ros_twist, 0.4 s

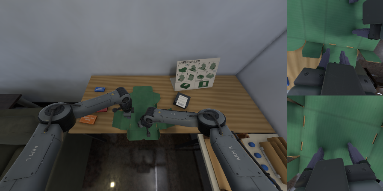R 472 1 18, 24 11 -97, 42 -91 0, 80. L 520 117 80, 1 0 -100, -100 0 -1, 34. Base. Head 0 57. Camera 230 0 828, 54 0 -84, 0 -100 0

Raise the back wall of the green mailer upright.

right_twist: {linear: {x: 0.000, y: 0.000, z: 0.000}, angular: {x: 0.00, y: 0.00, z: 0.00}}
right_gripper: {position: 0.080}
left_twist: {linear: {x: 0.171, y: 0.011, z: -0.094}, angular: {x: 0.15, y: -0.19, z: 0.04}}
left_gripper: {position: 0.075}
cmd_vel: {linear: {x: 0.000, y: 0.000}, angular: {z: 0.000}}
head: {pan: 0.00, tilt: 0.00}
